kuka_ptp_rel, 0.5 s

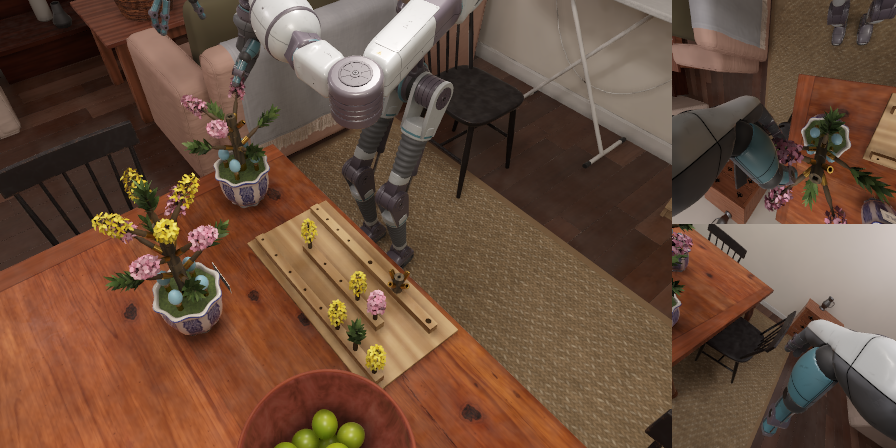R joints -23 67 43 130 65 -73 24, 469 -504 1114, 0 0 -100, 100 0 0, 119, tips 21 -14 152, 30 130 154, 6 130 155. L joints 89 17 -82 121 59 -96 -38, 524 -109 1108, 72 30 -63, 35 62 70, 30, tips 22 -23 153, 22 -93 155, 9 -54 92. Torso joints 550. Base. Camera 1083 948 1866, -42 -50 -76, -75 66 -1

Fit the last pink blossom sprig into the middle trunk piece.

R: PTP_REL {A1 0.08, A2 0.28, A3 -0.12, A4 0.33, A5 -0.18, A6 -0.14, A7 0.53}
L: PTP_REL {A1 0.25, A2 2.60, A3 3.34, A4 6.38, A5 2.56, A6 -3.22, A7 6.48}
L: GRIP(34.8)
L: SET_thumb({thumb_x -0.1, thumb_y 3.2, thumb_z 0.0})
L: SET_index({index_x 0.0, index_y -4.2, index_z 0.0})
